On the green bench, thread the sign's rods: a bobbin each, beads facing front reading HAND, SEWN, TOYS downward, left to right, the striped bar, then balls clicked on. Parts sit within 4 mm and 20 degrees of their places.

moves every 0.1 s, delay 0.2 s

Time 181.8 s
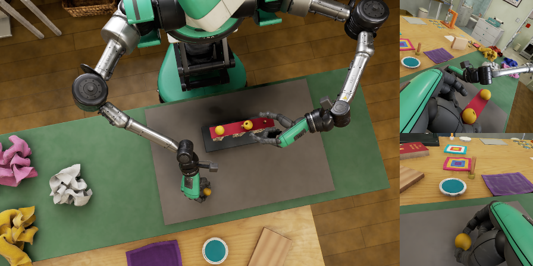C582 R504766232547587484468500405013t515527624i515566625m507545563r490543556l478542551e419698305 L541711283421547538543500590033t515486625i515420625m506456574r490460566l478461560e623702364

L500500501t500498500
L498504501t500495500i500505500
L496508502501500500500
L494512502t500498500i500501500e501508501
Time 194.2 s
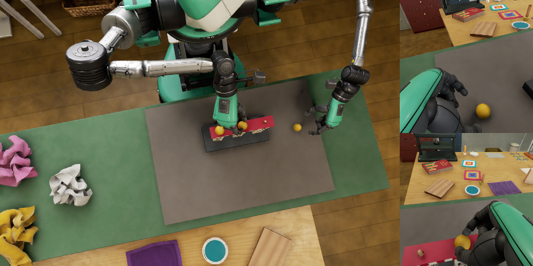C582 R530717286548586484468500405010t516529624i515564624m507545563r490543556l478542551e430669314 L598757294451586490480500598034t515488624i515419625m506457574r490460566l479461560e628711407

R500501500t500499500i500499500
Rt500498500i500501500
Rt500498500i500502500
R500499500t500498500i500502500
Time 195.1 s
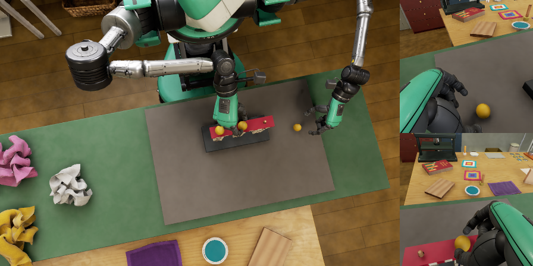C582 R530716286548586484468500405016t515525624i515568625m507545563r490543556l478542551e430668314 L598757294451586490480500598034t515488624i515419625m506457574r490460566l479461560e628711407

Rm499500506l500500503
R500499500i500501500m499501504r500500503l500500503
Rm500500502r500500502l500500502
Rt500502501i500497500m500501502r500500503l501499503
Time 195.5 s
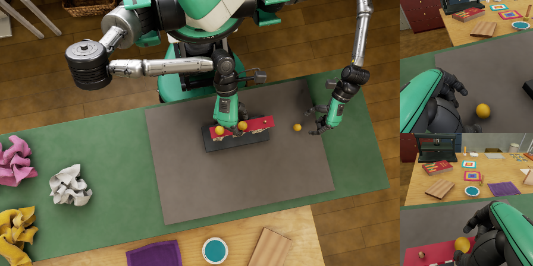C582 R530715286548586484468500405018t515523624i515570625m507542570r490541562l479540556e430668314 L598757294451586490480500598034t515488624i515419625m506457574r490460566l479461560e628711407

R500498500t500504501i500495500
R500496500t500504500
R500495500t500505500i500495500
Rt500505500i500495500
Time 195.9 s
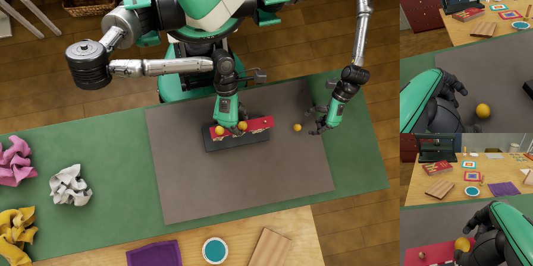C582 R530715286548586484468500405016t515525625i515568626m506544574r490541566l479539560e430668314 L598757294451586490480500598034t515488624i515419625m506457574r490460566l479461560e628711407

Ri500495500
Rt500505500i500494500
Rt499505500i500494500
Rt500505500i501494500
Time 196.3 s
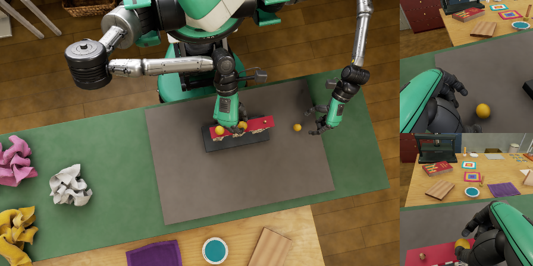C582 R530714286548586484468500405008t515530625i516562626m506544574r490541566l479539560e430668314 L598757294451586490480500598034t515488624i515419625m506457574r490460566l479461560e628711407

Rt500505500i501494500
R499501500t500505500i501494500
R499503500t500505500i501495500
R500505500t500506499i500496499
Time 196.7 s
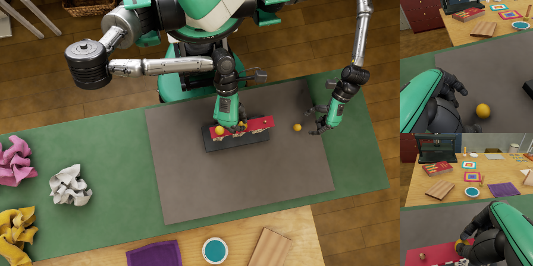C582 R530714286548586484468500405000t515536625i516555626m506544574r490541566l479539560e430668314 L598757294451586490480500598034t515488624i515419625m506457574r490460566l479461560e628711407

R500507500t500508497i501491497
R500510500m500500498r500500498l500500499e502500500
R500512500t500507497l500500498
R500512500m500500498r500500498
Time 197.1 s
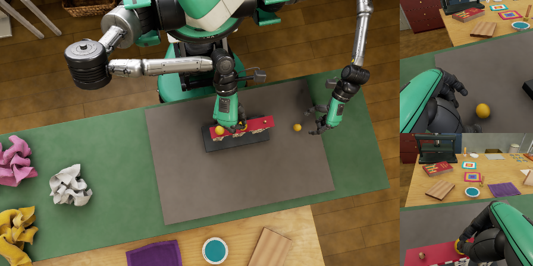C582 R530714286548586484468500405000t516539625i517552626m506544574r490541566l479539560e429668314 L598756294451586490480500598034t515488624i515419625m506457574r490460566l479461560e628711407

hold
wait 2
R501507500t500506498i501494498m500500499r500500499l500500499
R501504500t499498500i499504500m500499500r499500500l501500500
R501501500t499488500i498516500m500500502r500500502l500500501
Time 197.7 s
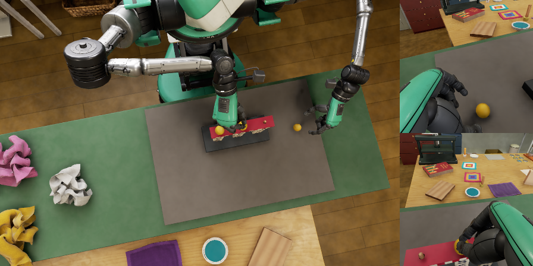C582 R530715286549586483468500405000t516538624i517551626m506544572r490541564l479539558e429668314 L598756294451586490480500598034t515488624i515419625m506457574r490460566l479461560e628711407

R501499500t499484500i498520500m500500503r500500502l500500502
Rt500486500i499519500r500500502
R499498501t500493500i500509500
R499500501i500502500
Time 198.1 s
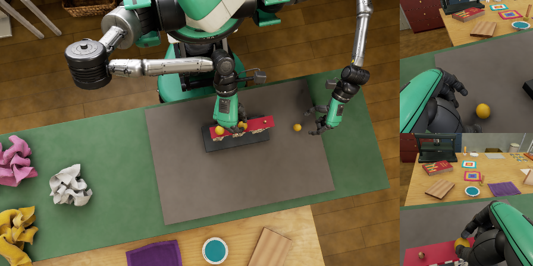C582 R530715285548586484468500405010t515529624i515564626m506544573r490540565l479539559e430668314 L598757294451586490480500598034t515488624i515419625m506457574r490460566l479461560e628712407

R499502500
R500503500
R500504500
R500506500
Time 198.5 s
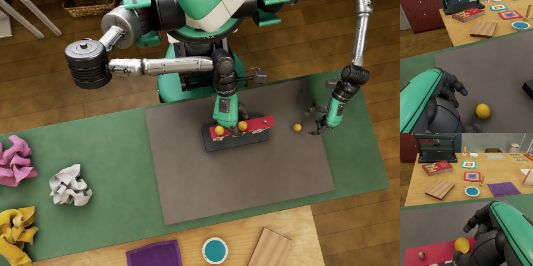C582 R530715286548586484468500405021t515522624i515572626m506544574r490540566l478539559e430668315 L598756294451586490480500598034t515488624i515419625m506457574r490460566l479461560e628711407

R500508500
R500508500
R500507501
R500505501
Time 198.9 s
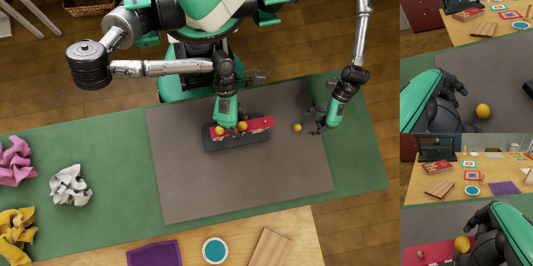C582 R530717285548586484468500405021t515522624i515572626m506544574r490540566l478539559e430668314 L598756294451586490480500598034t515488624i515419625m506457574r490460566l479461560e628711407

hold
hold
hold
Rt500506500i500495500
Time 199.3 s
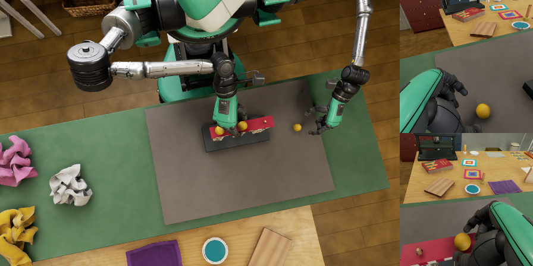C582 R530719286548586484468500405021t515522624i515572626m506544574r490540566l478539559e430669313 L598756294451586490480500598034t515488624i515419625m506457574r490460566l479461560e628711407

R500501500
Rt500505500i500494500
Rt500499500i500494500
Rt500499500i500494500
Rt500504499i500496499
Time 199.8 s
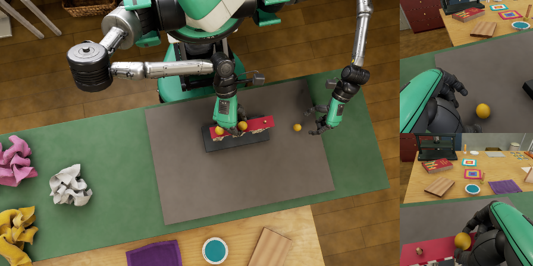C582 R530720286548586484468500405014t515526625i515567626m506544574r490540566l478539559e430669313 L598756294451586490480500598034t515488624i515419625m506457574r490460566l479461560e628711407

Rt501509498i501493497m500500497r500500498l501500498
Ri501494498r500500497
R499498500i501493498m500500497l501500497
R499497500t500508499m500500497r500500497
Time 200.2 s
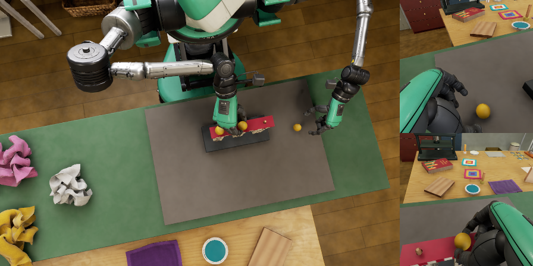C582 R530720286548586484468500405013t515526624i515565625m506544573r490540565l479539558e430669313 L598757294451586490480500598034t515488624i515419625m506457574r490460566l479461560e628711407

Rm500500497r500500497l500500498
R500496500t501509498i501491498m500500497r500500497l500500498
Rt501511497i501490497m500500497r500500497l500501498
Rt501512497i501489497m500500497l501501498
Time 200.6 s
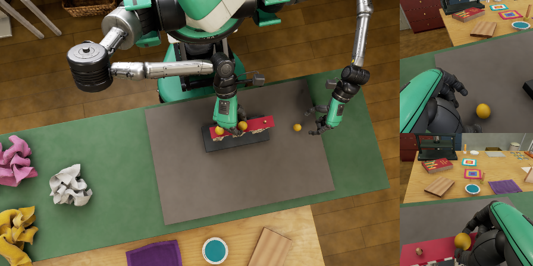C582 R530720286548586484468500405013t515526625i515565625m506544569r490540561l479539556e430669313 L598757294450586490480500598034t515488624i515419625m506457574r490460566l479461560e628711407

Rt502513497i502488497m500500497r500501497l501501498
Rm500500497l500501498
Rm500500497
L498502500t500495500i500505500
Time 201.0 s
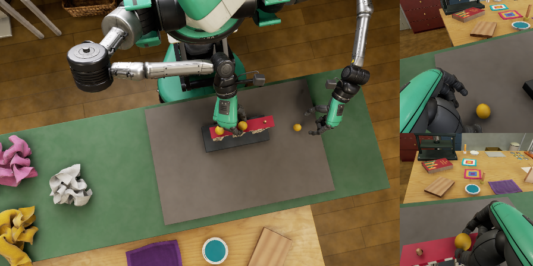C582 R530719286548586484468500405013t514527624i515565626m506544565r490541558l479540553e430669313 L598757294450586490480500598034t515488624i515419625m506457574r490460566l479461560e628711407

Rm500501499r499501499l500501499 L494506499
L490511498t500495500i500505500
L488514497t500496500i500505500
Rr500501499 L488516497t500497500i500505500
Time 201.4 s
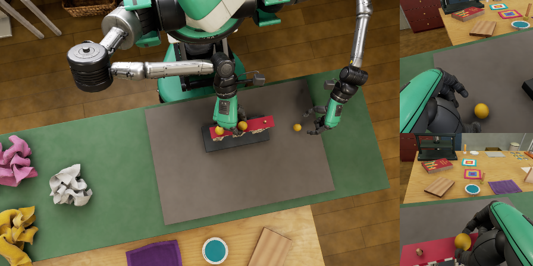C582 R530719285548586484468500405013t514526625i515565626m507545563r490542557l478542551e430669313 L597758293450586490480500598028t515484624i515424625m506457574r490460566l479461560e628711407

L489516497t500497500i500505500
L492512499t500496500i500505500
L495508500i500505500
L497504500t500496500i500505500
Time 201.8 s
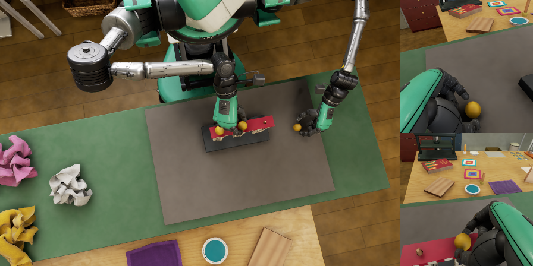C582 R530719285548586484468500405013t514526625i515565626m507545563r490542556l478542551e430669313 L592765292451586490480500598022t515480624i515429625m507457574r490460566l479461560e628712404

Lt500496500i500505500
Lt499496500i500505500
Lt499500500i500501500
Lt500496499i501505498r500500499l500500499
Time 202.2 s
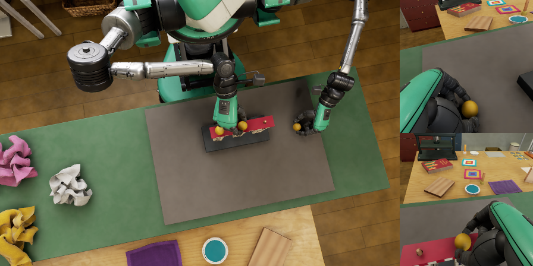C582 R530719285548586484468500405013t514526625i515564626m507545563r490542556l478542551e430669313 L591766292451586490480500598016t515476624i515434626m507457574r490460566l479461560e629712403

Lt501492498i501509497m500500497r500500497l500500498
Lt501489498i501510497l501500497
Lt501490498m500500497r500500497
Lt501489498i502509498m500500497r500500497l501499497
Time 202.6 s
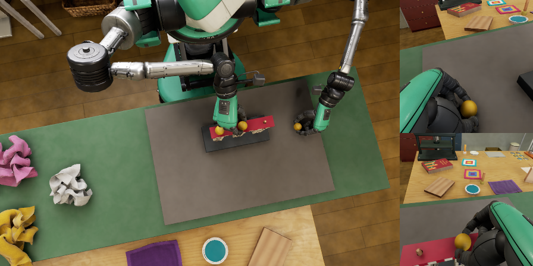C582 R530719285548586484468500405013t514526625i515565626m507545563r490542556l478542551e430669313 L591766292451586490480500598013t515475624i515437625m507457572r490460564l479461558e629712403

Li502510498m500500497r500500497
Lm500500497r500500497l500500498
Rt502510498i501492498 L500498500m500500497r500500497l500500498
R499498501t501503499i501497499 L500492500
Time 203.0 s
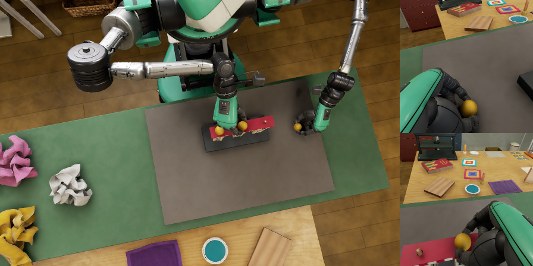C582 R530719285548586484468500405013t514526625i515565626m507545563r490542556l478542551e430669313 L591766292451586490480500598012t515474624i516437625m507457569r491460561l480460555e629712403

R499499501t500499500i500501500 L499485500i501510497m500500497r499499498l500499498
Rt500499500i500501500 L496474501
Rt500498500i500502500 L492466501
Rt500498500i500502500 L487457500m500499498r500499499l500499499
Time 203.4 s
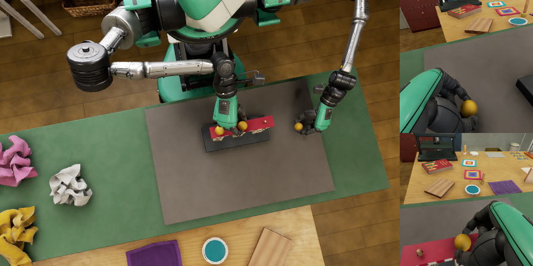C582 R530719285548586484468500405015t514525625i515566626m507545563r490542556l478542551e430669313 L591764292451586490480500598012t515474624i516437625m507457566r491460558l479460553e629711403

Rt500495500i500506500m500499502r500499501l500499501 L481453500
Rt501491500i500510500m500499505r500497503l500500503 L476450500
Rt501487500i500514500m500498507r500498506l501498505 L473451500m500499499r500499499l500499499
R499494500m500499507l500499503 L471453499
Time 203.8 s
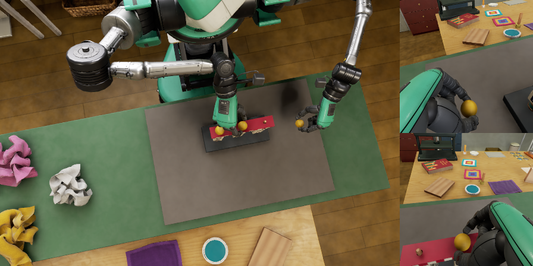C582 R530719286548586484468500405019t514522625i515569626m507545563r490542556l478542551e430669313 L587748292451586490480500598012t515474624i516437625m507456563r490459557l478459552e629710403

R497487500t500495500m500500506r500500503l501498505 L470454499
R491481500r500500502 L468457499r499499499
R483480500r500500502 L467461500
R470485498499501500500m500500501r500500502l500500502 L469469500e499486476
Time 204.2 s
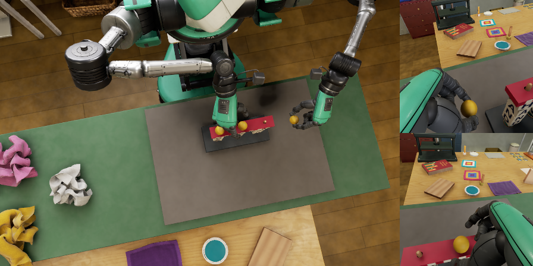C582 R529716285548586484468500405038t515510625i515583626m507543573r490540562l479539557e429669314 L574726291451586490480500598013t515474624i516437625m507455562r490458556l478458551e629707396

R459491497500502500500r500500502l500500501 L473476500e497487478
R449496497500503500500r500500502 L478484500e498489483
R444499497500503500500 L484491500e498493488
R442498496500503501500 L492495500
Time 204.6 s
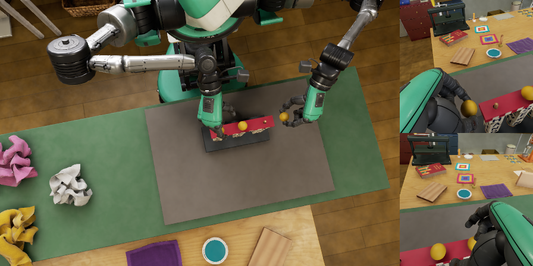C582 R516711285548586483466500406038t515510625i515583626m507543574r490540565l479539560e418669318 L562714291451586490480500598013t515474624i516437625m507455562r489458556l478458551e629702387

R442498496500503501500
R443498497500503501500
R445498497500503501500 L500499500
R451498497500503501500e469535527
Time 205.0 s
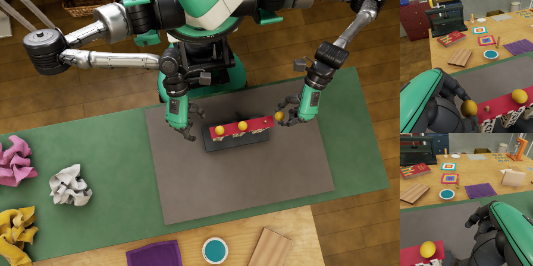C582 R493710283547586481463500407038t515510625i515583626m507543574r490540566l479539560e398678327 L559713291451586490480500598013t515474624i516437625m507455562r489458556l478458551e628701384

R459499497 L500499500e499500499
R471499498e485523517
R481497499
R490501500
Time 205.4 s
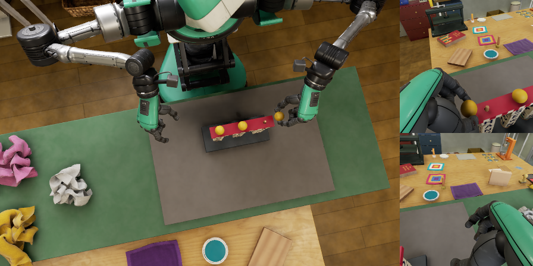C582 R474710281546586479460499408038t515510625i515583626m507543574r490540566l479539560e384692339 L559713291450586490480500598013t515474624i516437625m507455562r489458556l478458551e628702383

hold
hold
hold
L497500499
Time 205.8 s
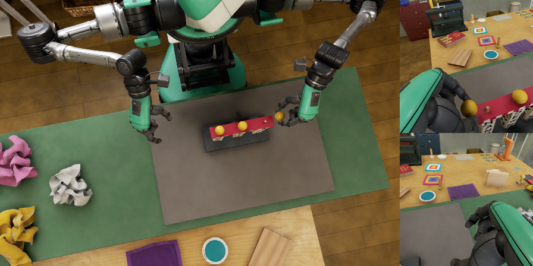C582 R470709281546587479460499408038t515510625i515583626m507543574r490540566l479539560e382696342 L559712291450586490480500598013t515474624i516437625m507455562r489457556l478458551e628701383

L494500498501500499500e498496496
L489501497e498493492
L486502497
L484503496
L484504496
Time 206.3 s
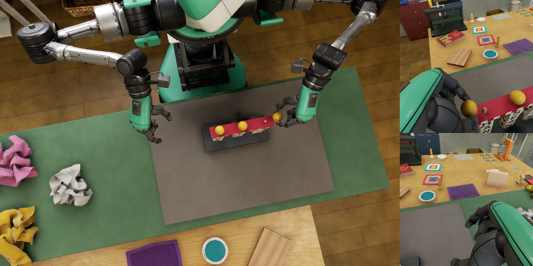C582 R471709281545587479460499408038t515510625i515583626m507543574r490540566l479539560e382696342 L557713290451587490480500598013t515474624i516437625m507455562r489457556l478458551e628700381

L487504497
L491504498
L496503499
L499503500
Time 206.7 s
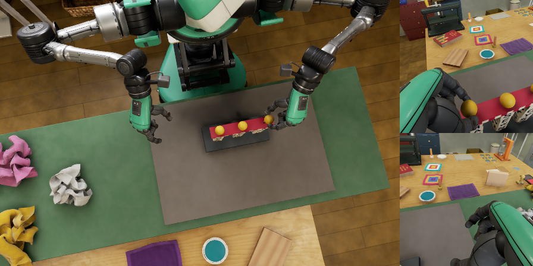C582 R470709281545587479460499408038t515510625i515583626m507543574r490540566l479539560e382696342 L551714289451587490480500598013t515474624i516437625m507455562r489457556l478458551e627698376

hold
hold
hold
L500500500
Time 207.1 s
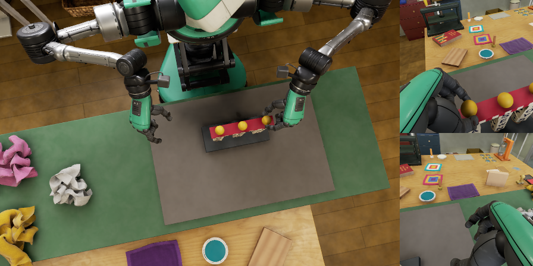C582 R471709281545587479460499408038t515510625i515583626m507543574r490540566l479539560e382696342 L550716288451587490480500598013t515474624i516437625m507455562r489458556l478458551e627699376

L500501500
L500502500
L499502500
L499502500
L500502501
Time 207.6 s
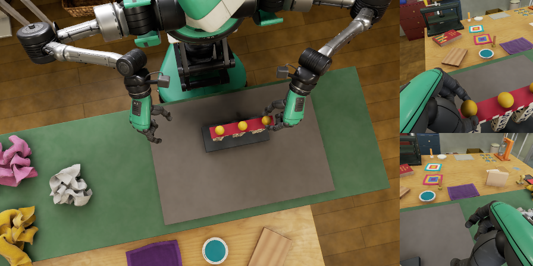C582 R471709281546587479460499408038t515510625i515583626m507543574r490540566l479539560e382696342 L550716288451587490480500598013t515474624i516437625m507455562r489458556l478458551e627699376

L500502501
L500502500
L500501500
hold
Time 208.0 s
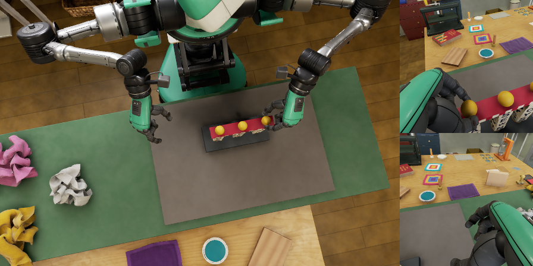C582 R471709281546587479460499408038t515510625i515583626m507543574r490540566l479539560e382696342 L549717288451587490480500598013t515474624i516437625m507455562r489458556l478458551e627699376

Lt502488497i501510497r500499500
hold
hold
R504500498500499499500 L500498500
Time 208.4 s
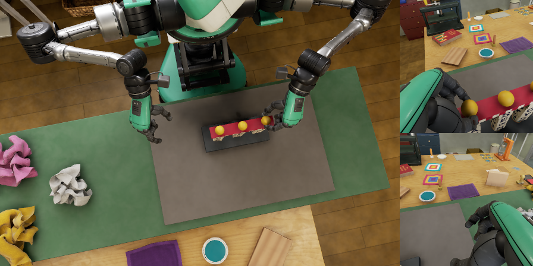C582 R470709281546587479460499408038t515510625i515583626m507543574r490540566l479539560e382696342 L549717288451587490480500598011t516473624i515438625m507455562r490457556l478458551e627699376

R509501495499497497500 L500496500
R512502493498494495500 L500493500
R512502492497492493500 L499489500
R511502492497489491500 L496480498499501501500
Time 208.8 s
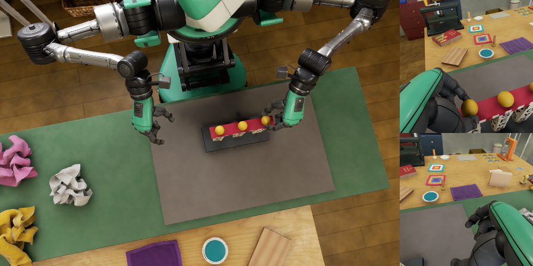C582 R473710280548585480462500407038t515510625i515583626m507543574r490540566l479539560e382696341 L550717288451587490480500598011t516473624i515438625m507455562r490457556l478458551e627699376

R511502492497487489500 L493472495499501504500
R511502492497486488500 L490473491498502509500t500489497i502511497
R512503491497486488500 L487478488498503514500
R512503491498486488500 L486485486497503518500
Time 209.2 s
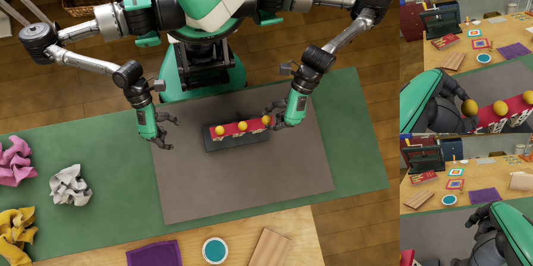C582 R478710277559579485475500403038t515510625i515583626m507543574r490540566l479539560e381699343 L548710287449586490481500598011t516473624i515438625m507455562r490457556l478458551e626697374

R513503490498486487500 L485488486497503520500e501504498
R513502490499486487500 L486490486497504520500
R512503491500486487500 L486489486497504519500
R512503491500486488500 L485490486497504519500
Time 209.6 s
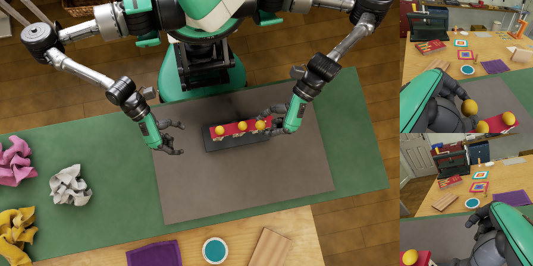C582 R484711273576565498497500400038t515510625i515583626m507543574r490540566l479539560e379703345 L541702281429569490486500599011t516473624i516438625m507455562r490457556l478458551e625698371

R512503491500487489500 L485490485498503520500
R511502491501489490500 L484490485498503520500
R511502492501492492500 L485490486498503520500
R511501492501494494500 L485490487498504519500
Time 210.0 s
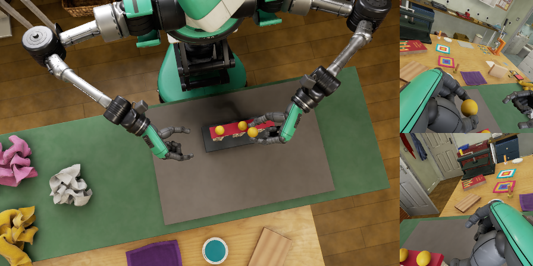C582 R490712270584553513516499401038t515510625i515583626m507543574r490540566l479539560e380704343 L534697275412548492491500600011t516473624i516438625m507455562r490457556l478458551e625701368

R511501494 L485490487499503518500
R507501496 L485491486500502515500
R502500499500500499500 L485491487500502512500
L487491489499501507500
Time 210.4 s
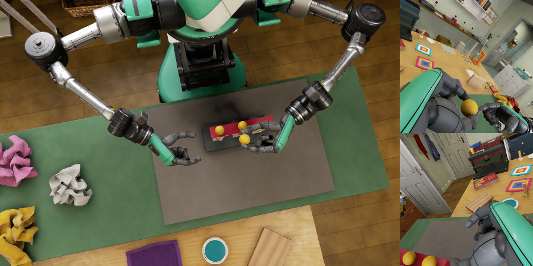C582 R494712268586546520523500403038t515510625i515583626m507543574r490540566l479539560e383703338 L527692269403524496495500600011t516473624i516438625m507455562r490457556l478458551e623705362

L490492493499501504500
L495496496
L498499499
hold
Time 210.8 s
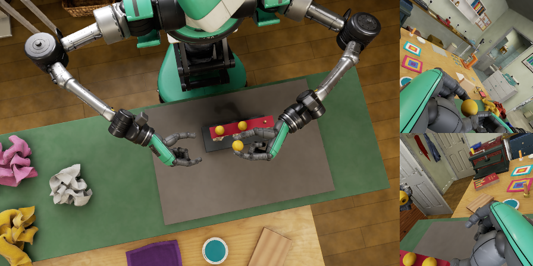C582 R494712267587546521523499403038t515510625i515583626m507543574r490540566l479539560e383703337 L522688265401514497498501600011t516473624i516438625m507455562r490457556l478458551e620707356

hold
hold
L504502503500499499500
L508505507500499498500
L513508511500499495500e509495517
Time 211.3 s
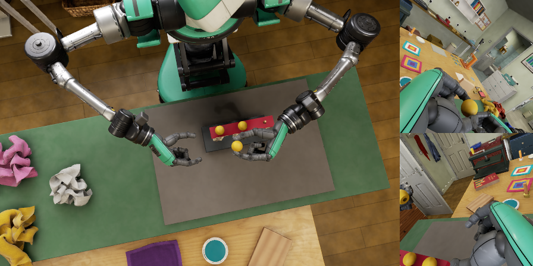C582 R494712268587546520523499403038t515510625i515583626m507543574r490540566l479539560e383703337 L522688265401514497497501600011t516473624i516438625m507455562r490457556l478458551e619707355

L516510514500498491500e509492519
L517510515500497487500
L516511515501497484500
L515510515501496483500
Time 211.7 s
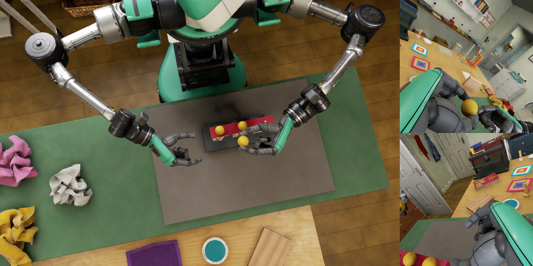C582 R494712268587546521523499403038t515510625i515583626m507543574r490540566l479539560e383703337 L528692270403523495495501600011t516473624i516438625m507455562r490457556l478458551e622706361

L515510516501496482500
L516510516501496482500
L516510515502496482500
L516510514502496482500
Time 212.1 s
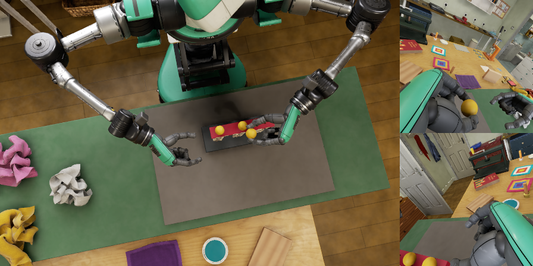C582 R494712268587546521523499403038t515510625i515583626m507543574r490540566l479539560e383703337 L535697276411545490490501599011t516473624i516438625m507455562r490457556l478458551e625702369

L515511514502497481500
L516511515502497482500
L515511515502496482500
L514512514502496483500
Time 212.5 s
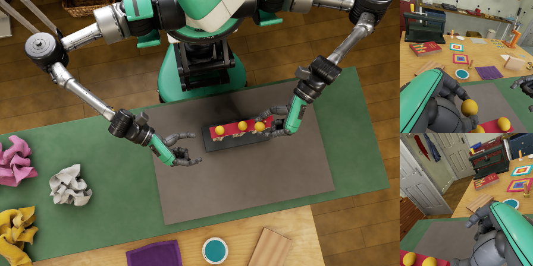C582 R494712268587546521523499403038t515510625i515583626m507543574r490540566l479539560e383703337 L541702281424564487485502599011t516473624i516438625m507455562r490457556l478458551e626700374

L512515512502497484500
L510519510502498488500
L507522507502499492500
L504518504
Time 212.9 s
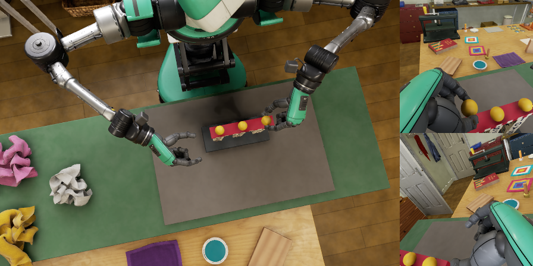C582 R494712268587546520523499403038t515510625i515583626m507543574r490540566l479539560e383703337 L548709287444581486480503598011t516473624i516438625m507455562r490457556l478458551e627699376

L502511501
L500506501
L500504500
hold
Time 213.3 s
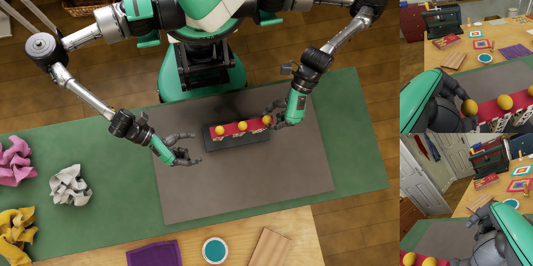C582 R494712268587546520523499403038t515510625i515583626m507543574r490540566l479539560e383703337 L550715288448584487480503598011t516473624i516438625m507455562r490457556l478458551e627701378

L500500500
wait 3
L500500500
L500501499
L500502499
L500503500t499489498
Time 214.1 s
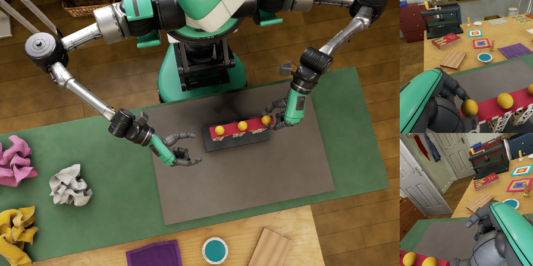C582 R494712268587546520523499403038t515510625i515583626m507543574r490540566l479539560e383703337 L550716288448584487480503598011t516473624i516438625m507455562r490457556l478458551e627701379

hold
L500502501e501497501
hold
L500501500
